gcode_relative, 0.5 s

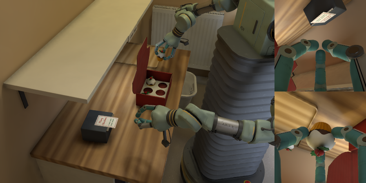R 426 -240 119, 43 -17 -89, 44 89 4, 44, tips 0 -30 146, 25 15 146, -27 16 146. L 634 289 164, 66 -56 -50, 65 76 0, 8, tips 0 12 147, 10 -6 147, -10 -5 147. Base. Camera 746 988 886, -11 -76 -64, -99 14 1

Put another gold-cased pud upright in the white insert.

T1 G91 G1 X56.1 Y104.3 Z6.2 A1.5 B5.2 C19.4 S29.4
T2 G91 G1 X0.1 Y0.4 Z-0.1 A0.0 B0.0 C0.0 S8.1
